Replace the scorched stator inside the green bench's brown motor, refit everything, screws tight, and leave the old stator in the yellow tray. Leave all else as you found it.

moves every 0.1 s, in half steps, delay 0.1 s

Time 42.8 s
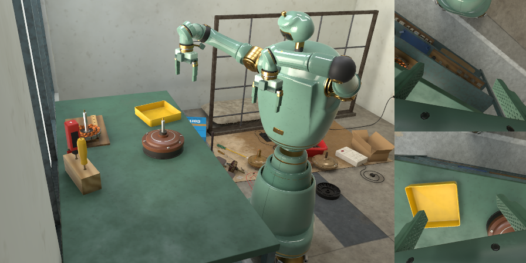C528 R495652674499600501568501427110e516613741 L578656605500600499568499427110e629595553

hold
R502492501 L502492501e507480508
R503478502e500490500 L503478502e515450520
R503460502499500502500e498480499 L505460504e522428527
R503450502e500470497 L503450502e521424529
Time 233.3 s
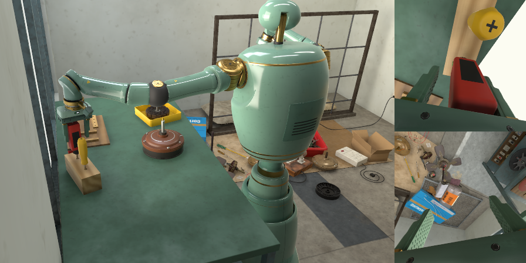C528 R595658780470594516453500412089e664630727 L396669550495600500419496441070e471623552

L500498500
hold
hold
hold
hold
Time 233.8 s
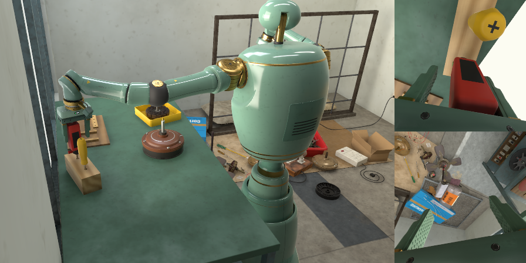C528 R595658780470594516453500412089e664630727 L396669550496600500419496441070e471623552

L500500500
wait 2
L501484498
L501464498
L501444498
L504432498
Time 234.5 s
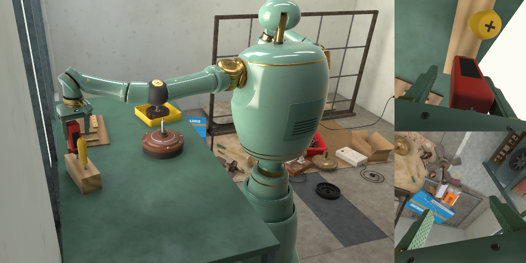C528 R595658780470594516453500412089e664630727 L396666550496600500419496441070e471622552

L506426499
L512426501500498500500
L533440510
L553452516
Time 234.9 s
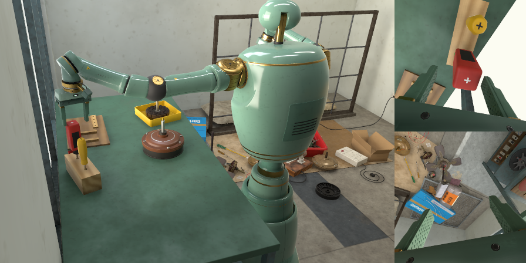C528 R595658780470594516453500412089e664630727 L398651550496600501420497441070e469618555

L555468515
L541480512498500499500e530486462
L521490509
hold
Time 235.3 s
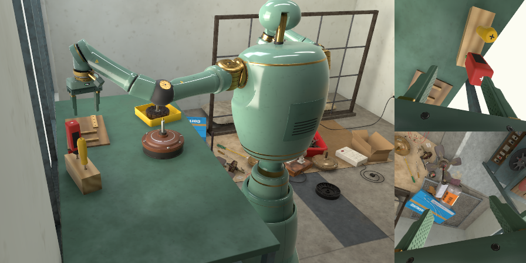C528 R595658780470594516453500412089e664630727 L407644554495600500420496440070e476619545

hold
hold
L501500498
hold
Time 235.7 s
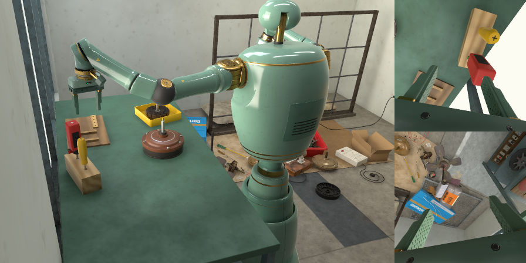C528 R595658780470594516453500412089e664630727 L408643554496600500420496440070e477618545

hold
hold
hold
hold
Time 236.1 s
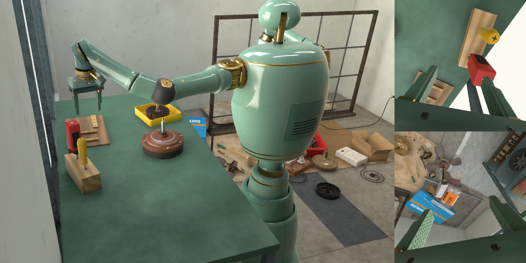C528 R595658780470594516453500412089e664630727 L408643554496600500420497440070e477618545

hold
hold
hold
hold
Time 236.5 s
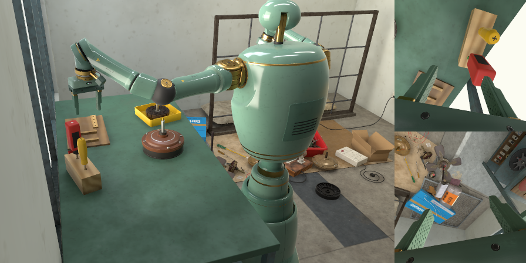C528 R595658780470594516453500412089e664630727 L408643554496600500420497440070e477618545

done
